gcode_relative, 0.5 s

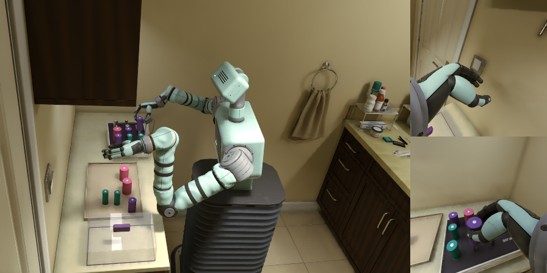R 446 -286 1009, 33 63 -71, 89 -46 0, 26, tips 13 19 104, 18 58 105, 3 58 105. L 541 266 1212, 89 -30 -33, -35 -93 -11, 31, tips 13 -17 104, 18 -61 105, 4 -61 105. Base. Camera 431 1388 2013, -16 -83 -53, -99 10 14

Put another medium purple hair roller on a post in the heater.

T1 G91 G1 X-2.3 Y0.4 Z-7.2 A-1.0 B-2.7 C0.0 S11.1
T1 M100 (thumb) 1.0 0.6 1.0
T2 G91 G1 X0.0 Y0.0 Z0.0 A0.0 B0.0 C0.0 S31.2
